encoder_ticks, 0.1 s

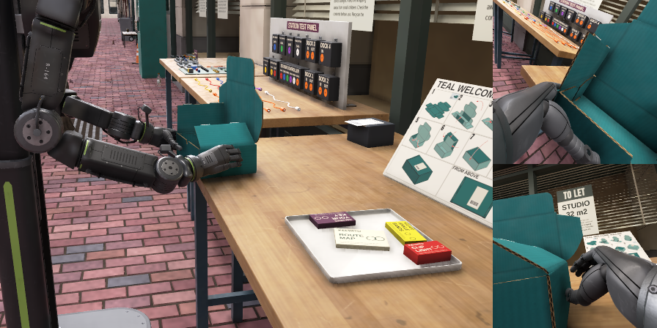R joints -20 5 0 91 135 -33 -87, 426 -128 864, 56 74 -37, 76 -29 58, 29, tips 8 20 103, 18 62 105, 3 62 105, -11 64 102, -23 65 92. L joints -27 15 -37 108 104 47 -15, 355 85 846, 77 -49 -40, -49 -87 10, 81, tips 13 20 98, 17 -98 99, 3 -98 100, -10 -99 97, -24 -96 80. Torso joints 823. Base. Camera 156 -1387 1236, 24 93 -29, 97 -25 1
1817,2106,2045,3086,3588,1678,1057,29,8,20,103,18,62,105,3,62,105,-11,64,102,-23,65,92,1743,2215,1625,3278,3237,2588,1879,81,13,20,98,17,-98,99,3,-98,100,-10,-99,97,-24,-96,80,823,0,0,2048

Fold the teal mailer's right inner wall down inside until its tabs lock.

1809,2047,2086,3072,3587,1621,954,53,17,0,103,18,67,105,3,68,105,-11,68,102,-23,69,92,1745,2215,1623,3276,3239,2584,1877,81,13,20,98,18,-89,103,3,-100,100,-10,-100,97,-24,-96,80,824,0,0,2048
